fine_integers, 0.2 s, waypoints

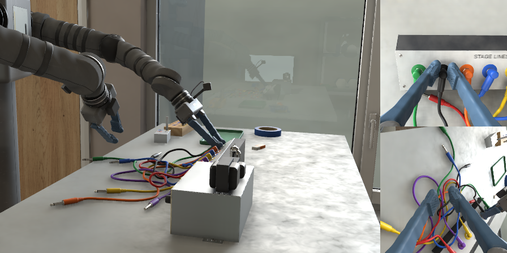R 411 -320 136, 22 69 -69, 38 59 71, 19. L 721 -180 75, 64 -26 -73, -46 -88 -9, 12. Camera 477 -1558 388, 11 98 -18, 99 -11 2
41090,-32003,13613,6918,27578,12096,1864,72085,-18024,7473,27410,-7299,11169,1207

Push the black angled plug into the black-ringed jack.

41131,-32025,13581,6918,27573,12094,1864,71986,-17994,7574,27405,-7316,11191,2531
